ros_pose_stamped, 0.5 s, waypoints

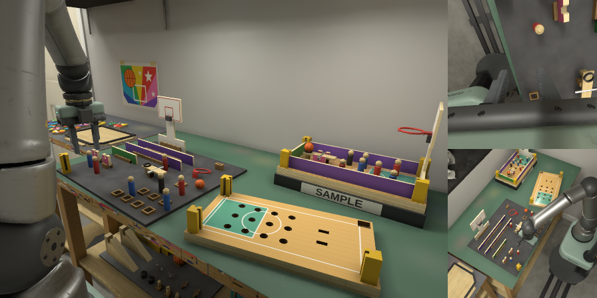R 317 339 969, 0 -1 -100, 99 -17 0, 42. Base. Camera -36 -403 1221, 76 56 -33, 60 -80 1
pose: {position: {x: 0.3171, y: 0.3392, z: 0.9689}, orientation: {x: 0.764, y: 0.645, z: -0.004, w: 0.003}}
gripper: {position: 0.0424}
base: {forward: 0.0000, left: 0.0000, turn_left: 0.000}

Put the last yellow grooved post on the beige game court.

pose: {position: {x: 0.3053, y: 0.4652, z: 0.9609}, orientation: {x: 0.788, y: 0.616, z: -0.001, w: -0.002}}
